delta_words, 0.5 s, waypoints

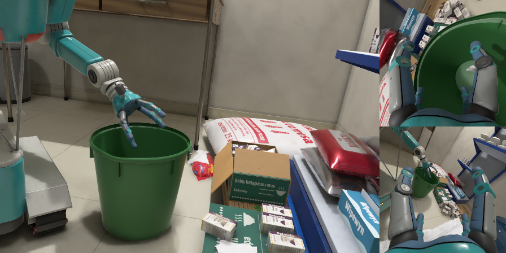R -418 72 344, 66 9 74, 72 19 -66, 126, tips 0 -73 123, 72 0 123, 0 72 123, -72 0 123. L -92 278 786, 68 62 -40, -50 -1 -86, 126, tips 0 71 123, 71 0 123, 0 -72 123, -70 0 124. Camera 567, 3 31 95, 100 -10 0

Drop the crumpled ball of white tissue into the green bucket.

R left 1 up 1 away 1 tipaway 0 L right 50 up 80 near 5t500501500i501500500m500499500r497500499
